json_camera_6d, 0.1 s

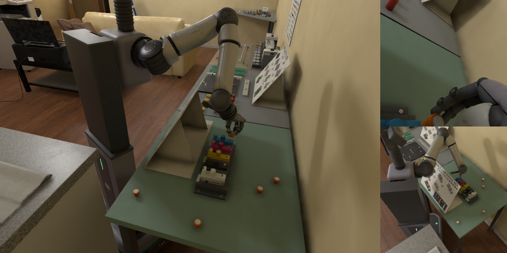R 171 25 930, -3 83 56, 83 -29 47, 14, tips 13 26 104, 20 53 105, 4 53 105, -8 36 47. Base. Camera 1465, 2 -83 -56
{"arm": {"position": [0.171, 0.025, 0.930], "rotation": [-0.550, -0.479, 0.684, 0.835, -0.286, 0.471], "gripper": 0.014, "thumb": [0.013, 0.026, 0.104], "index": [0.020, 0.053, 0.105], "middle": [0.004, 0.053, 0.105], "ring": [-0.008, 0.036, 0.047]}, "base": [0.000, 0.000, 0.000]}

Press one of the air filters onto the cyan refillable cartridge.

{"arm": {"position": [0.165, 0.028, 0.936], "rotation": [-0.556, -0.484, 0.676, 0.830, -0.286, 0.479], "gripper": 0.000, "thumb": [0.015, 0.045, 0.098], "index": [0.018, 0.043, 0.102], "middle": [0.004, 0.044, 0.101], "ring": [-0.008, 0.035, 0.047]}, "base": [0.000, 0.000, 0.000]}
